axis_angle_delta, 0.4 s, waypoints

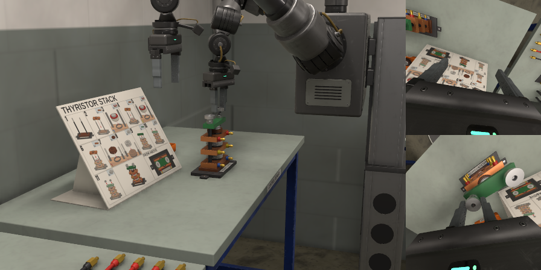R 414 -45 199, 0 0 -100, 38 93 0, 33. L 449 311 328, 0 0 -100, 0 100 0, 110. Base. Camera -77 1575 487, 31 -92 -22, -95 -32 0

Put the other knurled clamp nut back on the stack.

right position: -0.1 0.0 -0.5; gripper: 0.0
left position: 0.0 0.0 0.0
base: 0.0 0.0 0.0
